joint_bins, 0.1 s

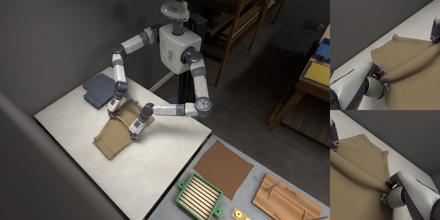R joints 81 8 -95 75 47 -62 71, 645 76 18, 2 6 -100, 99 16 3, 5, tips 16 41 122, 21 60 125, 4 63 125, -13 57 122, -28 58 110. L joints 70 58 -82 102 46 -56 67, 612 276 18, 6 -13 -99, -99 -16 -4, 4, tips 17 -42 121, 21 -61 125, 4 -61 125, -12 -57 121, -28 -58 109. Torso joints 615. Base. Camera 792 897 1061, -35 -50 -80, -81 59 -2

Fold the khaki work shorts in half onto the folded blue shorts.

128 128 128 128 128 128 128 0 128 128 128 128 128 128 128 128 128 128 128 128 128 128 128 128 128 128 128 128 128 128 0 128 128 128 128 128 128 128 128 128 128 128 128 128 128 128 128 128 128 128
